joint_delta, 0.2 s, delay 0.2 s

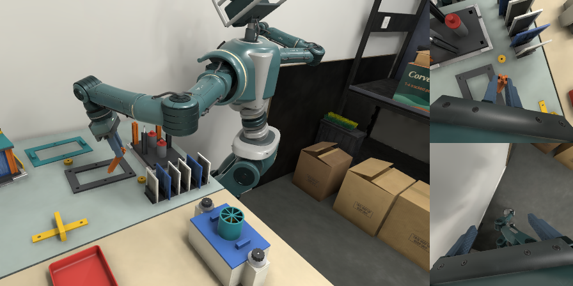R joints 88 143 -67 137 -73 103 -104, 101 -469 217, 0 0 -100, -98 -18 0, 110. L joints 94 99 -96 108 -79 104 38, 254 478 122, -31 -16 -94, -46 89 0, 17. Torso joints 379. Base. Camera -268 1084 613, 29 -82 -49, -92 -39 11

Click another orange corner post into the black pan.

R500500500500500500500500 L494497479505617515643483
